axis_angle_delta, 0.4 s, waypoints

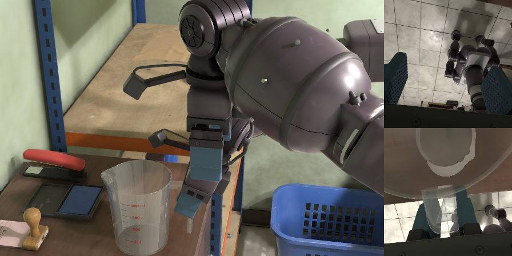R 662 142 1044, 38 1 -93, 3 -100 0, 22. L 591 351 1288, 0 0 -100, 0 -100 0, 94. Camera 504 1034 1691, 14 -87 -47, -99 -17 0

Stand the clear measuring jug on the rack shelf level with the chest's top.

right position: 0.0 0.0 0.9; rotation: 0.97 0.01 -0.26 0.1; gripper: 0.0
left position: 0.0 0.0 0.0
